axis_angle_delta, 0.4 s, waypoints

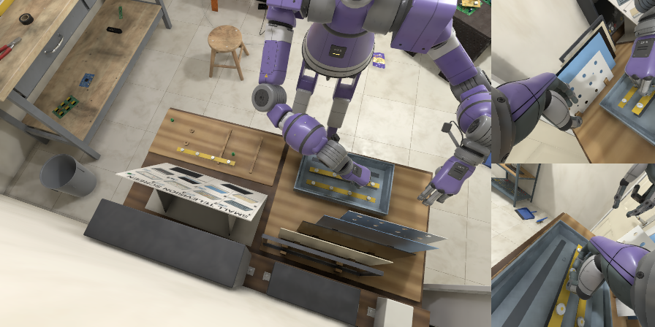R 427 175 879, 0 4 -100, -1 100 4, 2, tips 18 36 106, 18 60 108, 6 45 63, -10 43 56. L 462 360 1015, 20 0 -98, -92 34 -19, 30, tips 15 -25 124, 23 -70 126, 7 -70 125, -10 -40 67. Camera 836 -28 1853, -34 -18 -92, -31 95 -7

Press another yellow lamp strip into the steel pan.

right position: 0.0 0.0 -2.0; rotation: -0.39 -0.23 -0.89 0.4; gripper: 0.0; thumb: 0.1 0.7 -0.4; index: 0.2 -0.6 -0.4; middle: 0.0 0.0 0.0; ring: 0.0 0.0 0.1
left position: 0.0 0.0 -0.1; gripper: 3.0; thumb: 0.0 0.0 0.0; index: 0.0 0.0 0.0; middle: 0.0 -0.1 0.0; ring: 0.0 0.1 0.0
